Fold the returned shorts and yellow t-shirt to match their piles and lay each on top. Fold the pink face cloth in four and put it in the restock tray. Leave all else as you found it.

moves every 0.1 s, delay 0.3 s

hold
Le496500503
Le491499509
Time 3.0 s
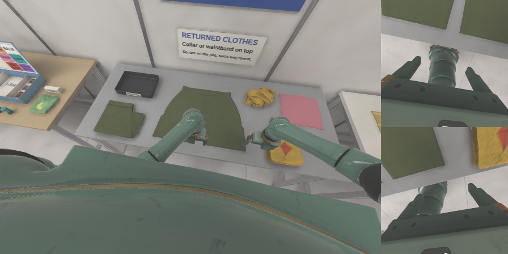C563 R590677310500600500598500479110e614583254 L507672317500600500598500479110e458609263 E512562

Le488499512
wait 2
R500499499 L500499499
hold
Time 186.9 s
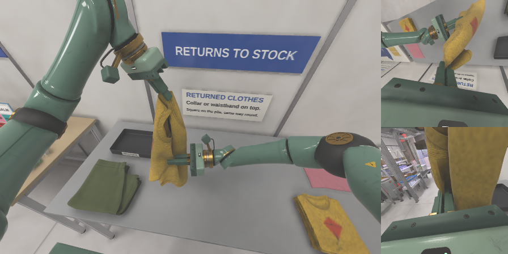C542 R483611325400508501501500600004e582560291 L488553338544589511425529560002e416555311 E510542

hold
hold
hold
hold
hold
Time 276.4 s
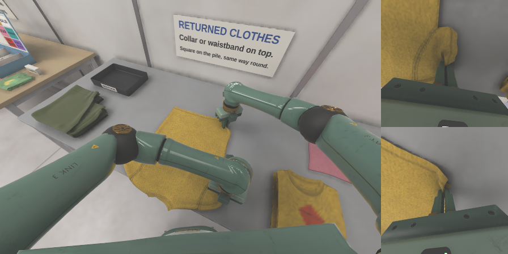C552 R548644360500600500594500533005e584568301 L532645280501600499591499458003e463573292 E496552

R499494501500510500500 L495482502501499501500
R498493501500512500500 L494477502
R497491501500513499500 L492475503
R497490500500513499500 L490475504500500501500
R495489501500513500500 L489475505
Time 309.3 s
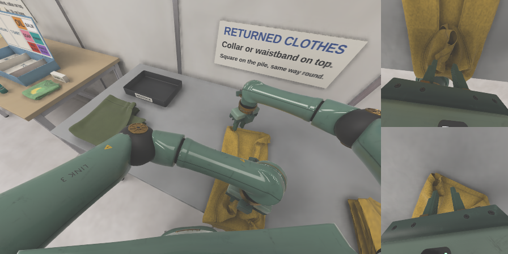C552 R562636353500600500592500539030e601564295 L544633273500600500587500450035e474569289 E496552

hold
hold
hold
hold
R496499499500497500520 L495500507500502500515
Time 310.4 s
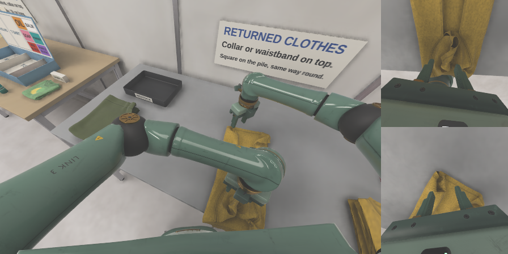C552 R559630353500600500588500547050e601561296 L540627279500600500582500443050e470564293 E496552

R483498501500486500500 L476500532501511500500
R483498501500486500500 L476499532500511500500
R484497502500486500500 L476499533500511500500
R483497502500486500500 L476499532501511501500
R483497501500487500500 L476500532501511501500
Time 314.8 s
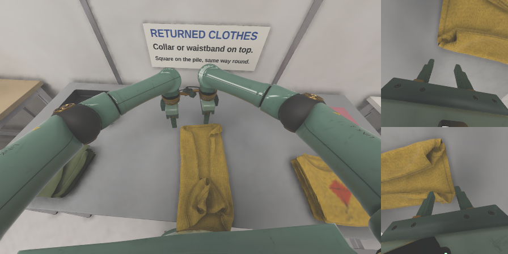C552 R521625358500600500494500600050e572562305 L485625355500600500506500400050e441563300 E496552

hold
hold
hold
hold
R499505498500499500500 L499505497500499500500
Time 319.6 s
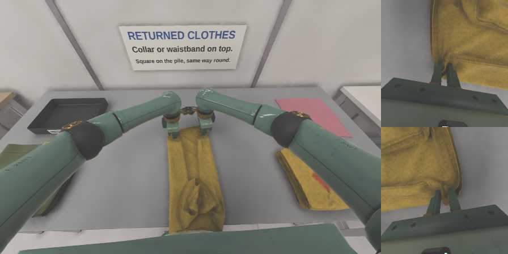C552 R519645352500600500487500599011e569573302 L485644348500600500513500401009e438573294 E496552

hold
hold
R501504500500500500500
R501504500500500500490
hold
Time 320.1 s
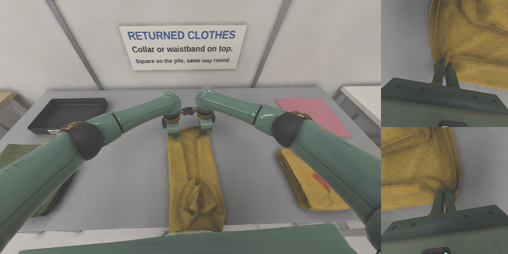C552 R520645352500600500487500599006e569573302 L485644348500600501513501401008e438573294 E496552

hold
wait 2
R501499497502500500500 L500499497501500500500
R501494494504500500500 L500494494503500500500
R501487490505500500500 L500488490505500501500
R501480487506500500500 L501482488506500501500
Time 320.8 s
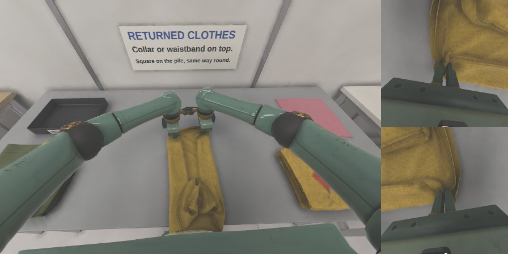C552 R520645352499600500487500599005e569573302 L485644348500600501513501401008e438573294 E496552

R501478486507501501500 L501480487507500501500
R501479485508501501500 L501480486507500501500
R502480485508500501500 L501480485507500501500
R501480484508500501500 L501480484507500501500
R501480483507501501500 L502481484508501501500
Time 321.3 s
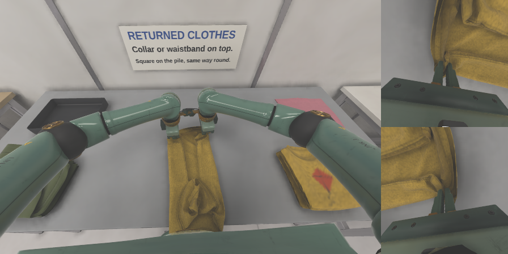C552 R520636346499599512488488599005e579571301 L485636342498599512513512402008e429572293 E496552

R501481483508501501500 L502481483508501501500
R502481482508500501500 L501482483508500501500
R501482482508500500500 L501482482507500501500
R501482481508501501500 L501482482507501501500
R501482481508501501500 L502482481508501501500
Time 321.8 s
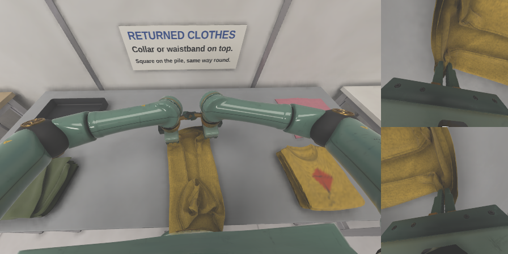C552 R520626337497596527489473596005e589569299 L486626334497596526511526404008e421569293 E496552

R502482481508500501500 L502482481508500501500
R502483481508500500500 L502482481508500501500
R501483481508501500500 L501483481508501501500
R501483481508501501500 L501483482508501501500
R501484481508500501500 L501484481507500501500
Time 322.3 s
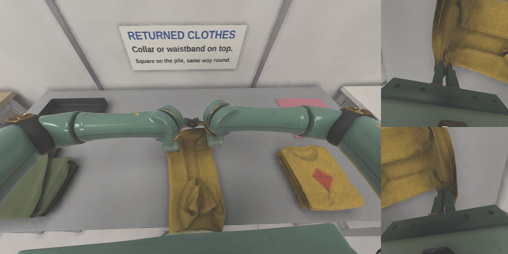C552 R521616328496591540490459591005e595566298 L486617324496592540510540409008e417565293 E496552

R502485482508500500500 L502485482507500501500
R501488485506501500500 L502488485506500501500
R500491489504501500500 L501491489505500501500
R500495494502500500500 L500495494
hold
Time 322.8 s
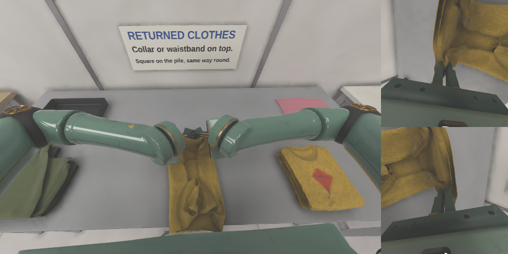C552 R522607317495584554492446584005e596564299 L487608314495584553509554416008e418560295 E496552

hold
hold
R500500499501500500500
hold
L501500499
hold
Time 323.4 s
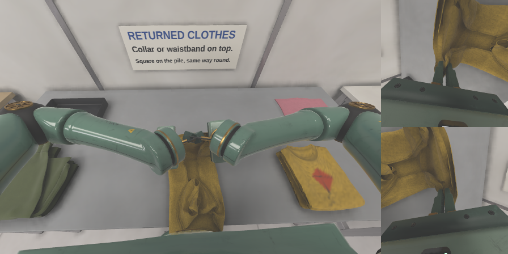C552 R522606316495583555492444583005e595563299 L487607313495583555508555417008e419559296 E496552

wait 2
R500499500 L500499500
L500499501
R499499501 B499500499
R499500502 L499500502 B497500499
R499500503 L499500503 B496500500
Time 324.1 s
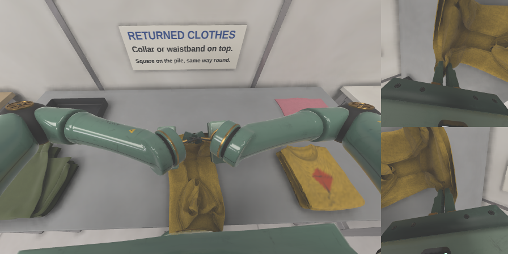C552 R522606316495583556492444582005e595563299 L487607313495583555508555417008e419559296 E496552

R500499504 L499499504 B496500500
R499499505 L500499505 B495499500
R499500506 L500500506 B494499500
R499500506 L499500506 B493500500
R499499507 L498499507 B492500500
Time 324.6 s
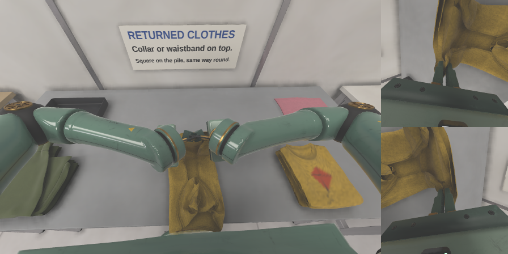C552 R522606317495583556492444582005e595563299 L487607314495583555508555417008e419559296 E496552

R498499509 L498499508 B491499500
R499499510 L499500509 B490499500
R499499510 L499500510 B489499499
R498499510 L498500511 B488499499
R497499511 L498499511 B488500500
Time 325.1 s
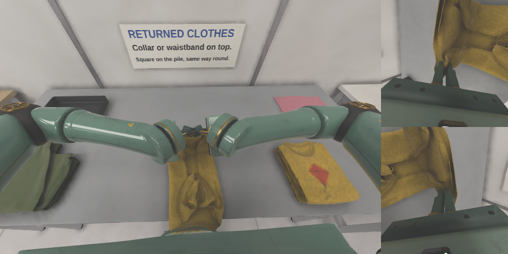C552 R521606321495583556492444583005e596563299 L487607318495583555509555417008e418559295 E496552

R498500512 L498499512 B487500500
R497500514 L498500513 B487499499
R498499514 L498500514 B486499499
R498499514 L498499514 B485499500
R498499514 L497499515 B484499500
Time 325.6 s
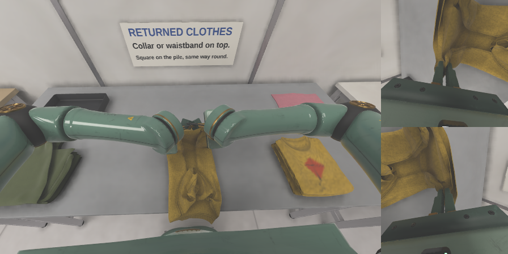C552 R520606328495583556491444583005e595563299 L486607325495583555509555417008e416559294 E496552

R497499515 L497499515501500500500 B484499500
R498499516 L498500516 B484499499
R498499516 L498499516 B484499499
R497499516 L497499516 B483499499
R497499517 L497499516 B483499500
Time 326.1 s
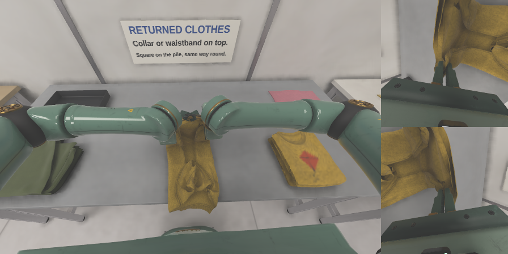C552 R519606335495583556492444583005e594562300 L484607332495583555508555417008e415559295 E496552

R497499517 L497500517 B482499500
R497499517 L497499517 B482499500
R497499517 L497499517 B482499499
R497499517 L497499517 B482499499
R497500517 L498500517 B482499499
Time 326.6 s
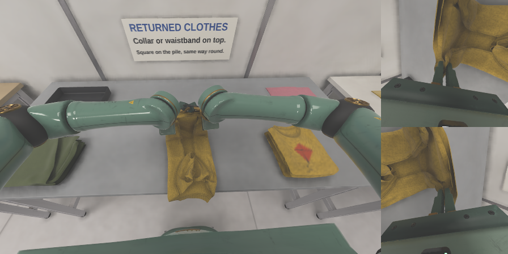C552 R518606344495583556492444583005e591562301 L483607341495583555509555417008e416559295 E496552

R497499517 L498499517 B482498500
R497499517 L497499517 B482498500
R497499517 L497499517501499501500 B482499499
R497499517501499500500 L497499517 B483499499
R497499517 L497499517 B483499500
